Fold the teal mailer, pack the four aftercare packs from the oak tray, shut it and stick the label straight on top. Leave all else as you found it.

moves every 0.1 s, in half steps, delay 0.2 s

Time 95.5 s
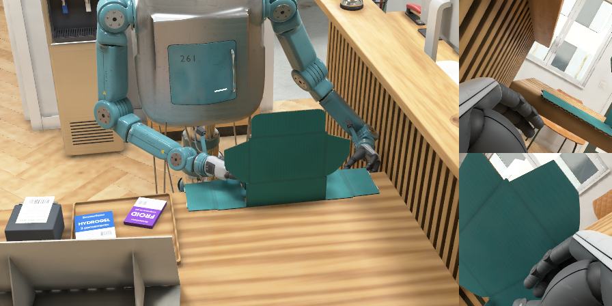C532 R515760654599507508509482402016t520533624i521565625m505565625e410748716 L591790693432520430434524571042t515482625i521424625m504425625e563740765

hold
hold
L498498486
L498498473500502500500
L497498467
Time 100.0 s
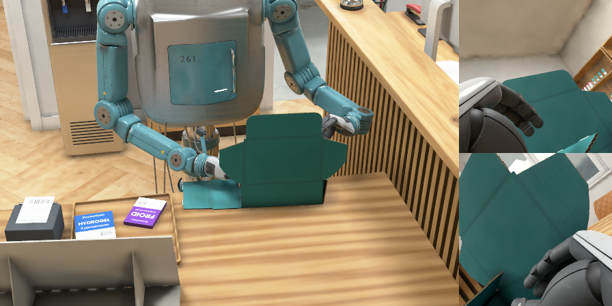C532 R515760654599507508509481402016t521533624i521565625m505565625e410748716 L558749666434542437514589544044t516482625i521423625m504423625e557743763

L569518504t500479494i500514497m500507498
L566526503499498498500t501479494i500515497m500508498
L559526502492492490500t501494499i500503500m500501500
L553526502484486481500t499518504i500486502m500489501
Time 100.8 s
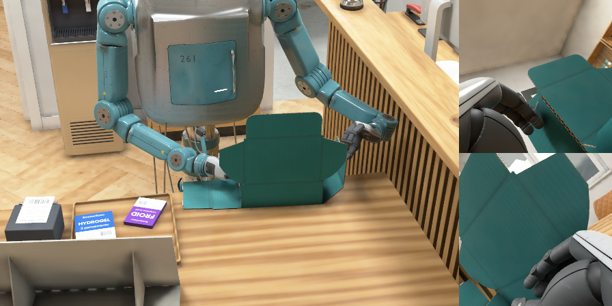C532 R515760654599507508509481402016t521533624i521565625m505565625e410748716 L582758667449540424523591533055t515486625i521417626m504416625e565742754

L518520439490492487500
L514516434
L508508456
L502504484
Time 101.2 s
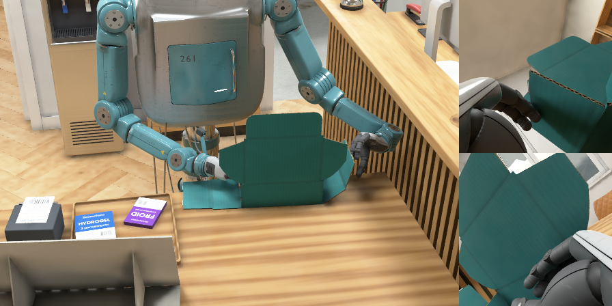C532 R515760654599507508509481402016t521533624i521565625m505565625e410748716 L587762655458538418530592527064t515493624i521413625m504414625e568741741

L502502499
hold
L497500499
L484500498e491504515
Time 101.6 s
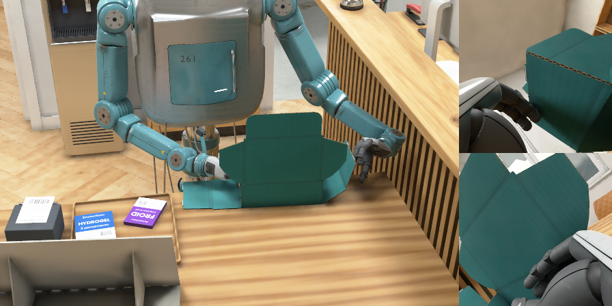C532 R515760654599507508509481402016t521533624i521565625m505565625e410748716 L587762653458538418530591527064t515493624i521413625m504414625e569741739

L469500498
L460500497
L457500496
L459498495
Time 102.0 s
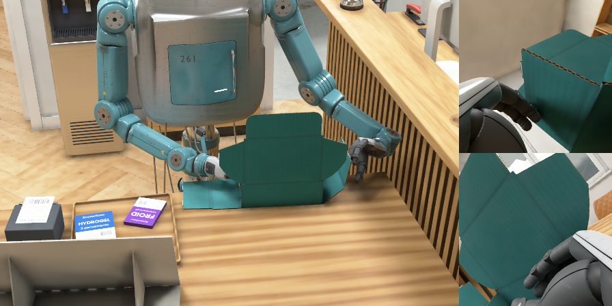C532 R515760654599507508509481402016t521533624i521565625m505565625e410748716 L582762653458538418530591527064t515493624i521413625m504414625e565743742

L459498495
L457494496
L455490497
L459488495500502494500
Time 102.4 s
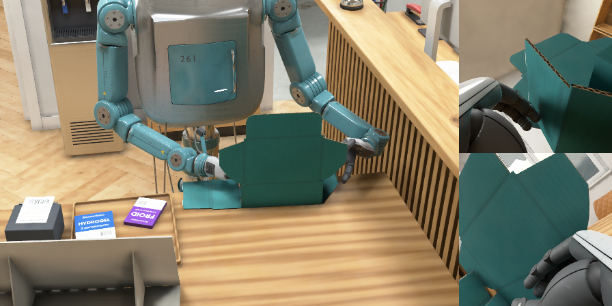C532 R515760654599507508509481402016t521533624i521565625m505565625e410748716 L573761652458538418530591527064t515493624i521413625m504414625e558745746

L464490495500504485500i501500501
L472492496502506473500
L477496496502508467500
L479498496503510464500e519492516
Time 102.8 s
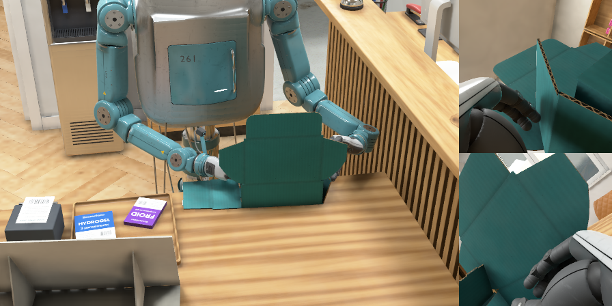C532 R515760654599507508509481402016t521533624i521565625m505565625e410748716 L565759651461544419540587527064t515493624i521413626m504414625e555746749

L479500496505510464500t500498500m500501500
L479502496505510464500t500497500i500499499
L479502496505508464500t500492500i500502500m500502500
L479502496505508464500t500487500i500506500m500504500
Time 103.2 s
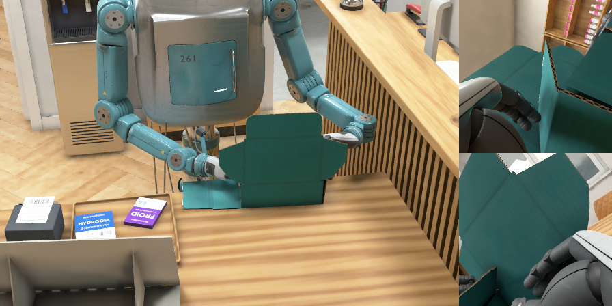C532 R515760654599507508509481402016t521533624i521565625m505565625e410748716 L561759651468555423564573526063t515492624i521413626m504414625e559744752

L479504496505510465500t500502500i500502500m500501500
L481506495507510465500m500499500
L483508496507508463500t500504500i501501500m500502500
L488512496505508464500t500496500m500501500
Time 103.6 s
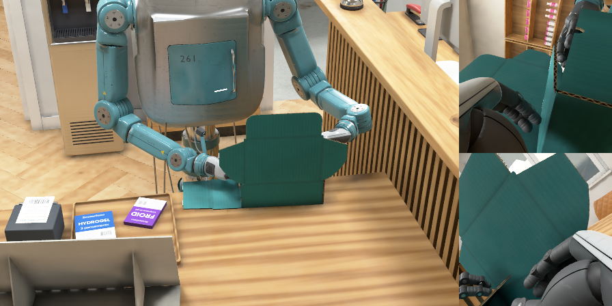C532 R515760654599507508509481402016t521533624i521565625m505565625e410748716 L557760650480565427582552523057t515488624i520416625m504416625e563743753

L494514496505508464500t500489500i500506500m500503500
L498516494505508464500t501480497i500511499m500505499
L498518496504506466500t501482497i500512499m500506499
L499518498503506471500t501488498i500508499m500503500
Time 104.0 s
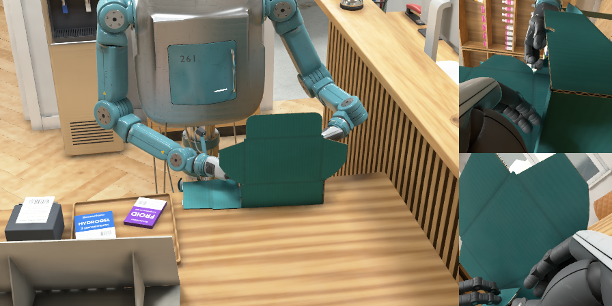C532 R515760654599507508509481402016t521533624i521565625m505565625e410748716 L556763649495571430594526520046t515481624i521420625m504419625e568741753

L499516498503506475500t502486498i500511499m500506500
L498512496503504486500t502486497i500511498m500506499
Lt502490499i500508499m500505500
Lt502494499i500504499m500501500
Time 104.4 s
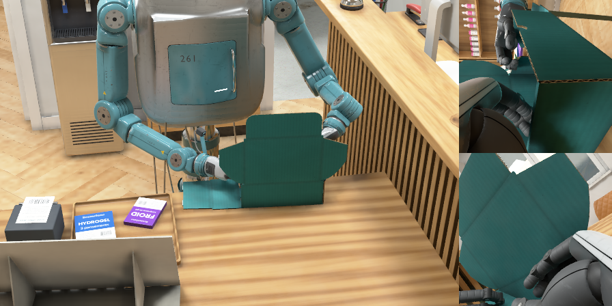C532 R515760654599507508509481402016t521533624i521565625m505565625e410748716 L557766649505572431598509517033t514474623i520426625m504426624e570740753

Lt502497500i500501500m500498501
L497506499502500499500t502499500
L500508500502502495500t501499500i500501500m500501500
L504514498504504490500t501503501i501499501m500502501
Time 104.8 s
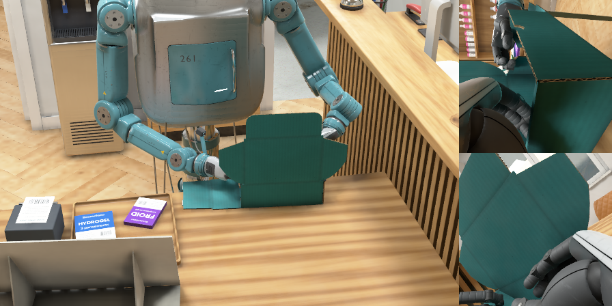C532 R515760654599507508509481402016t521533624i521565625m505565625e410748716 L557766649506572431598508517034t514475624i520427625m504426625e570740753

L506516500506506487500t501498500i501501500m499500500
L506516500504504490500t501494500i501504500m500501500
L508514499503504492500t501495499m500500499
L508512499504504494500t501496500i500505500m500501500
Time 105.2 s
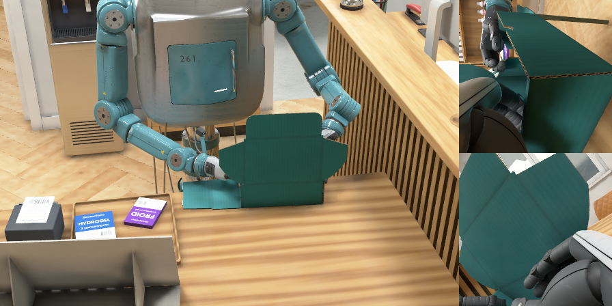C532 R515760654599507508509481402016t521533624i521565625m505565625e410748716 L557768649510573433599499514032t515474624i521426625m504427625e572739752

L508510499502504495500t500497500m500502500
L507510497501504497500t500497499i500504499
L507510497500504500500t500495499i500505499m500503500
L510510498501504502500t500495499i500506499m500503500
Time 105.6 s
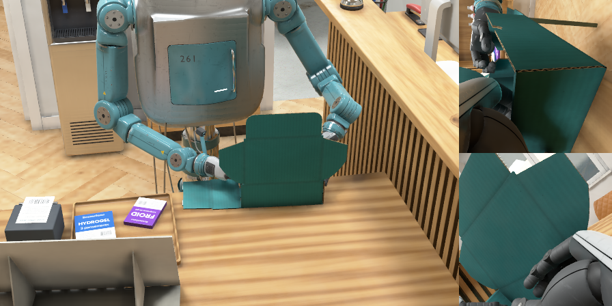C532 R515760654599507508509481402016t521533624i521565625m505565625e410748716 L559770649510574433599496511025t516470623i520430625m504429625e573738750

L513512499500506504500t500495499
L513512499500506506500t500496499i501508499m500502499
L512514497500500506500t501496499i501509498m500503499
L510514498502494506500t501496499i501510498
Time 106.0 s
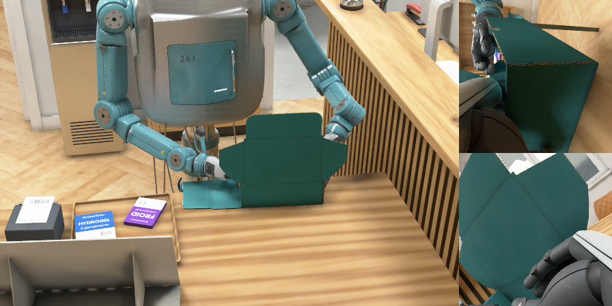C532 R514760654599507508509481402016t521534624i521565625m505565625e410748716 L559771649504574433600500506020t515465622i520429625m504431625e574738749

Lt501495499i500511498m500504499
Lt501494498i500512498
Lt501493498m500505499
L510512498i501513497
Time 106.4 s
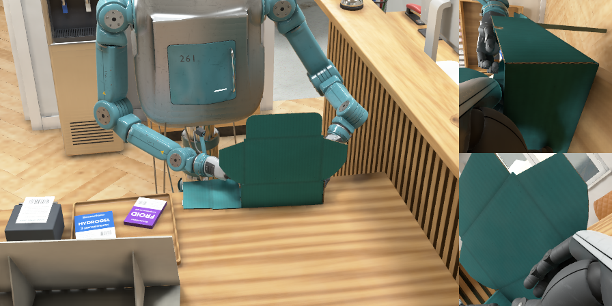C532 R514760654599507508509481402016t521534624i521565625m505565625e410748716 L559771649503574433600503508019t515464622i520429625m504431625e574738750

Lt502492497i501514497
Lt502491497m501506498
Lt502490497i500514497
Lt502489496i500515496
Li500516496m500506498
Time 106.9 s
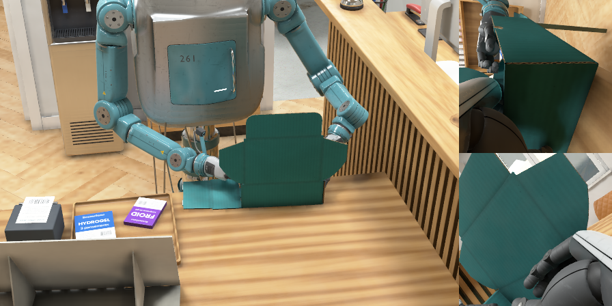C532 R514760654599507508509481402016t521534624i521565625m505565625e410748716 L560771649503574433600503508018t515464622i520430625m504432625e574738750

L508508499t502488495
L508502499t503487495i500517496m500507498
L506498500t503486495
L506494498t502485494i500518495
Lt502484494
Lt502480492i500520494m500509497
